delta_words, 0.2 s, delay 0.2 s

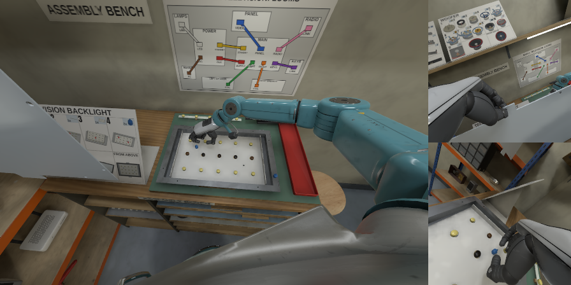R -46 539 418, -6 100 -1, -100 -6 8, 13, tips 17 27 106, 17 67 108, 6 43 74. L -449 51 177, 40 91 13, 0 15 -99, 0, tips 15 -42 124, 21 -52 125, 4 -53 124. Base. Head -20 52. Camera 619, 0 79 62, 100 0 0

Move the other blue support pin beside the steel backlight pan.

R left 35 down 31 away 18 tipaway 0 open 1t500499500i500500500m500500500 L up 1t504475488i498520489m501512493 B500500500 E501500
